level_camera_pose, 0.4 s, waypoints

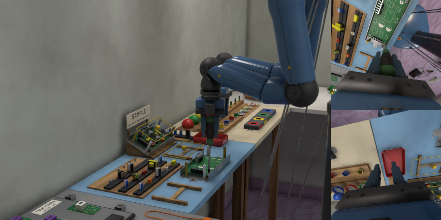R 240 525 2023, 0 100 0, -42 0 -91, 32. L 147 486 1606, 0 100 1, 99 0 -16, 31. Base. Camera 650, 0 24 97, 100 1 0
R560631756500600500458500409032 L537621651500600501599500484031 B500500500

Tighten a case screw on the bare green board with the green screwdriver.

L536622651500600500550500413000
